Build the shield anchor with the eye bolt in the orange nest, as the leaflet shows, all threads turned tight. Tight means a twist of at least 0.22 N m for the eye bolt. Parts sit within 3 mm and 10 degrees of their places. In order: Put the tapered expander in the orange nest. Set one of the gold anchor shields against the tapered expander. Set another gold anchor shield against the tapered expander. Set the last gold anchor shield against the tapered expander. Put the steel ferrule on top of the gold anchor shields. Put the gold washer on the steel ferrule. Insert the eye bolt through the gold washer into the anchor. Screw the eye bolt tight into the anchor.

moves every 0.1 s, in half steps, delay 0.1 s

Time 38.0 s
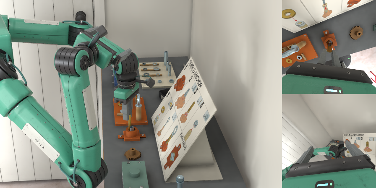C526 R478619586545506589580542456110e457707541 L487714632502600499458500409019e435660712

L497502501500500500500
hold
hold
hold
L497500501499500502510
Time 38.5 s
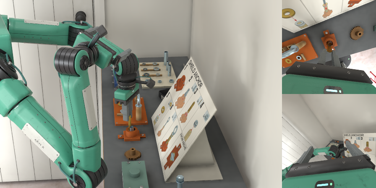C526 R478619586545506589580542456110e457707542 L487714632502600499458500409019e435660712

L497500501499500502506
hold
hold
hold
hold
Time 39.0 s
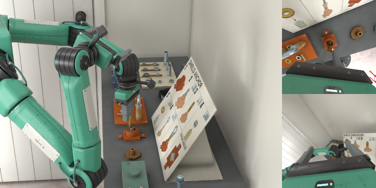C526 R478619586545506589580542456110e457707542 L487714632501600499458500409025e435661712

L497488501
L497474501
L497456503
L498442510500498500500
L502438529501492498500
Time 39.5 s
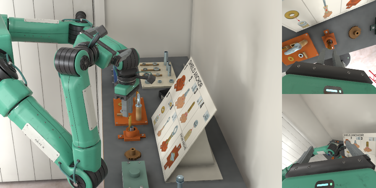C526 R478619586545506589580542456110e457707542 L487706633501600499459500409025e436656713

L504444551500486500500
L506456575500480500500
L510468593502474501500
L510482604502470501500
L512492605499470502500
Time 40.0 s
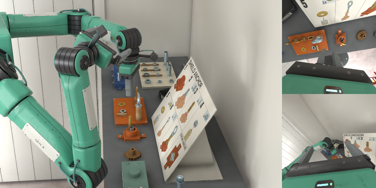C526 R478619586545506589580542456110e457707542 L490696654501600500478500402025e432651728

L510506602499470502500
L511520596500472500500e474522552
L510534587500476500500
L507542578502478501500
L505548560502484501500
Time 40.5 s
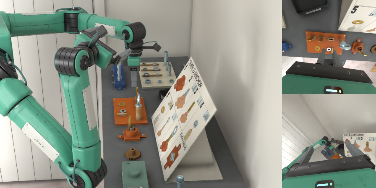C526 R478619586545507589580542456110e457707542 L493702679500600500503500400025e424656742

L503546542500488500500
L502534524
L500520511501498498500
L497508501
hold
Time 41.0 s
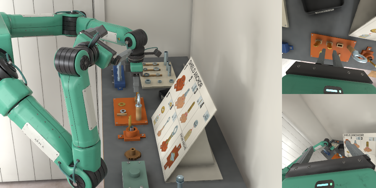C526 R478619586545506589580542456110e457707542 L494711685500600500509500400025e422660745

L497498501500500500500
L497498501
hold
L498504499
L498510499
L497516501
L499520502
